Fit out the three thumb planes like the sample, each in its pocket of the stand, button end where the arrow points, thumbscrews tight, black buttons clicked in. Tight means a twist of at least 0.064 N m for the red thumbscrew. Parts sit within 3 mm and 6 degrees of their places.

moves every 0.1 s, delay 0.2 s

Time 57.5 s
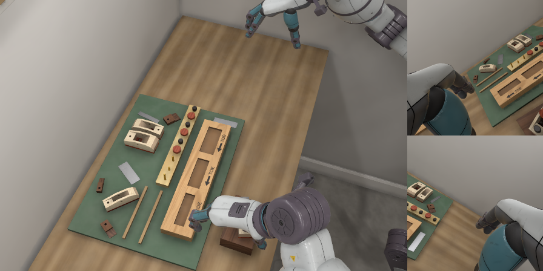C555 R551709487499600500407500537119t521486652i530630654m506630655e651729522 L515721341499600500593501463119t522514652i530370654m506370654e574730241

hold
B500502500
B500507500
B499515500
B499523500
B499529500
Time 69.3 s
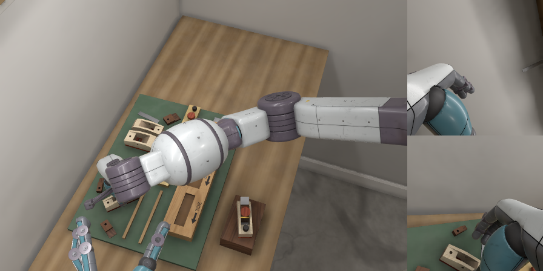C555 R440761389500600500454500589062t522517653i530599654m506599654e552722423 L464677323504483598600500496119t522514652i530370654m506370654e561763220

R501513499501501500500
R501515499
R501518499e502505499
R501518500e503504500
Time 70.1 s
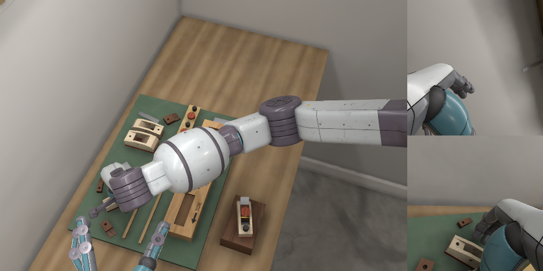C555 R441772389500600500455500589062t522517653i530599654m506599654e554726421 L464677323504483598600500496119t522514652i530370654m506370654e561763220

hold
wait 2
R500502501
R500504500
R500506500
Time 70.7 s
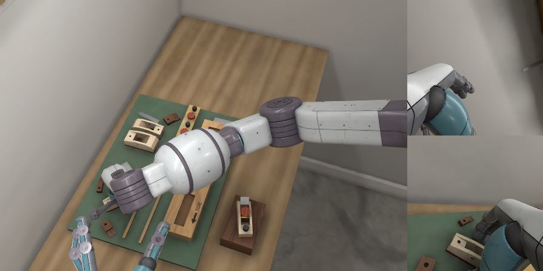C555 R441773389500600501455500589062t522517653i530599654m506599654e554726421 L464677323504483598600500496119t522514652i530370654m506370654e561763220

R500506500
R500505500
R500505500
R500505500
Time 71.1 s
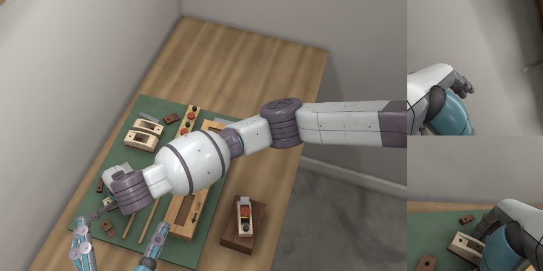C555 R441775389500600501455500589062t522517653i530599654m506599654e555727421 L464677323504483598600500496119t522514652i530370654m506370654e561763220

R501506500
R500500500
R500500500
hold
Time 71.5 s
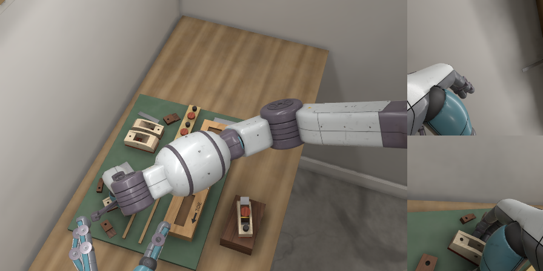C555 R441776389500600500455500589062t522517653i530599654m506599654e555727420 L465677323504483598600500496119t522514652i530370654m506370654e561763220

hold
hold
hold
R500496500t500503500i500498500m500498500
R500491501t500505500i500495500m500495500
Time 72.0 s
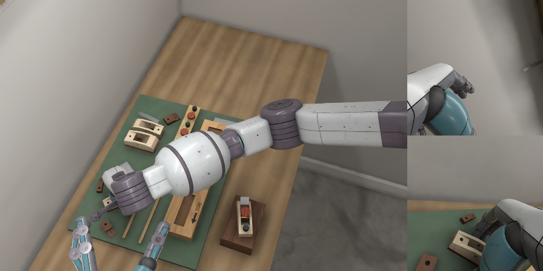C555 R441776389500600500455500589062t522517653i530599654m506599654e555727421 L464677323504483598600500496119t522514652i530370654m506370654e561763220

R500488501500501500500
R501489501t500504500i500495500m500495500
R501495500t500504500i500495500m500495500
R500500501i500495500m500495500
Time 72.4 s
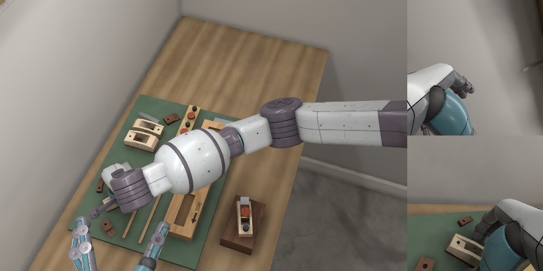C555 R441772389500600500456500590053t522521653i530595655m506594654e554726421 L464677323504483598600500496119t522514652i530370654m506370654e561763220

R500503501t499504500i500495500m500495500
Rt499504500i500495500m500495500
Rt500504500i500495500m500495500
Rt500504500i500495500m500495500
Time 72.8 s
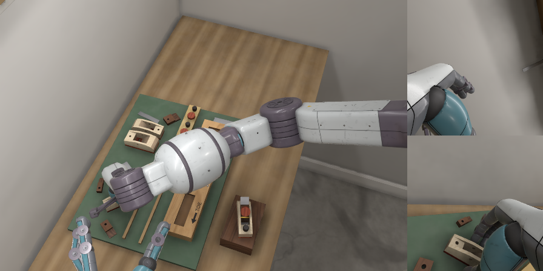C555 R441772389500600500456500590041t521526653i530587655m506587654e554726421 L464677323504483598600500496119t522514652i530370654m506370654e561763220

Rt500504500i500495500m500495500
Rt500504500i500495500m500495500
Rt500505500i500495500m500495500
Rt500505500i500495500m500495500
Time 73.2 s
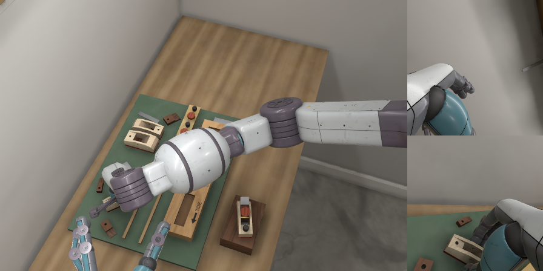C555 R441772389500600500456500590032t521530653i530582655m506582654e554726421 L464677323504483598600500496119t522514652i530370654m506370654e561763220

Rt500505500i500495500m500495500
Rt500501500i500499500m500499500
Rt500506499i500496499m500498499
Rt501513496i500493497m500497498
Rt501517495i500490496m500495497
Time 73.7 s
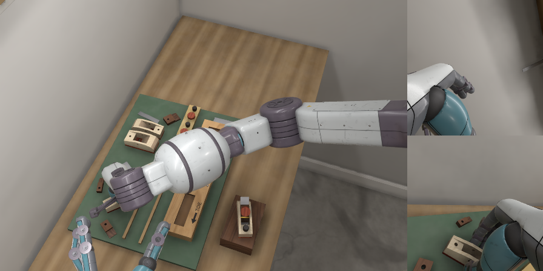C555 R441772389500600500456500590024t522535653i530578654m506579654e554726421 L464677323504483598600500496119t522514652i530370654m506370654e561763220

Rm500495498
Rt501516496i500489497m500493498
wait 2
R500496500
R500492499
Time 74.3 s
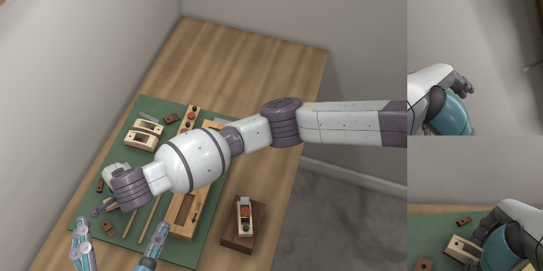C555 R441772389500600500456500590023t521535653i530578654m506578654e554726421 L464677323504483598600500496119t522514652i530370654m506370654e561763220

R504486498500497499500
R511483497499494499500
R521481496498490498500e512496522
R530483494497486497500
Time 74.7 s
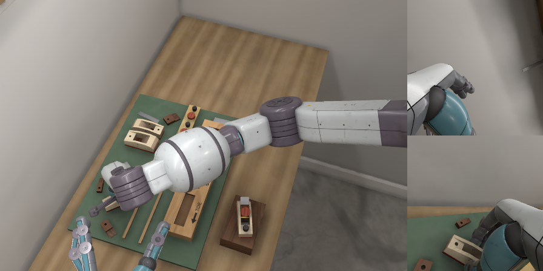C555 R442768389501600500453500588023t521535653i530577654m506578655e555725424 L464677323504483598600500496119t522514652i530370654m506370654e561763220

R535485494497483497500
R537488493497482496500
R538490492496481496500e526500529
R538492491496481497500e527499528
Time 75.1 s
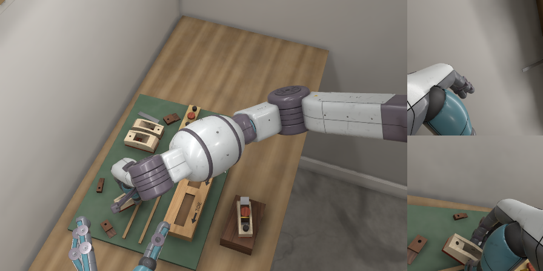C555 R455761386503600498436504577023t521535653i530577654m506578655e564726435 L464677323504483598600500496119t522514652i530370654m506370654e561763220

R538493492495481497500e528499527
R538494492495481497500e528500524
R538497492495482497500e528500523
R537500492495482497500
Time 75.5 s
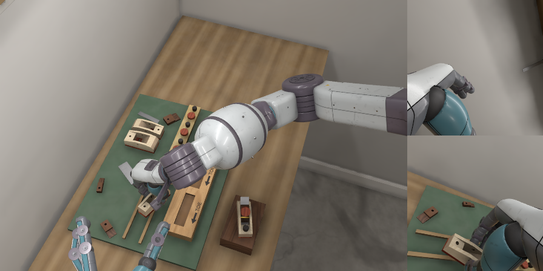C555 R470758383508600495418510557023t521535653i530577654m506578655e575725446 L464677323504483598600500496119t522514652i530370654m506370654e561762220

R531504494495485497500
R523508495496488498500
R513511497497493499500
R506509498
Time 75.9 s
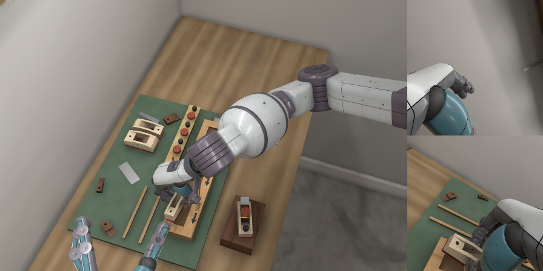C555 R485758380512599492408515536023t521535653i530577654m506578655e586726453 L464677323504483598600500496119t522514652i530370654m506370654e561763220

R502506500499499499500
R500502500
hold
hold
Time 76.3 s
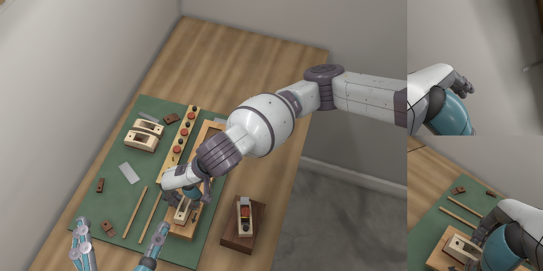C555 R487762379514599490406516531023t521535653i530577654m506578655e588727454 L464677323504483598600500496119t522514652i530370654m506370654e561763220

hold
R499501501501499500500
R498502502502498500500
R498503502502497499500
R498503502501497499500
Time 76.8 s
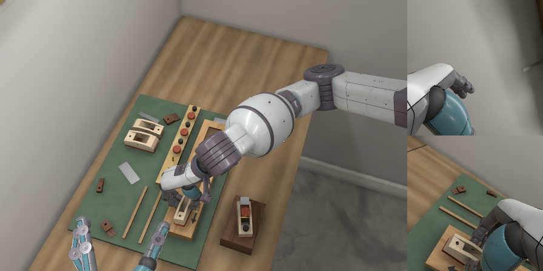C555 R487762379514599492406516530023t521535653i530577654m506578655e588727454 L464677323504483598600500496119t522514652i530370654m506370654e561763220

R497503502501497499500
R498503502501497500500
R499503502501498500500
R500504502
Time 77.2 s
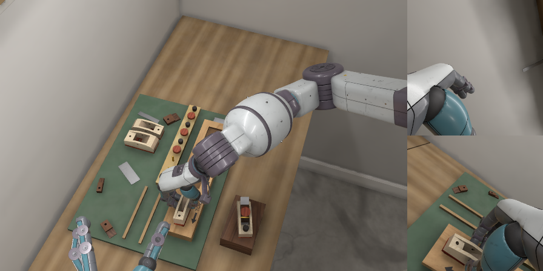C555 R486763380515599494405516527023t521535653i530577654m506578655e587726454 L464677323504483598600500496119t522514652i530370654m506370654e561763220

R499503502501500501500
R499502502502500502500
R501502500505500505500
R503503498507500507500
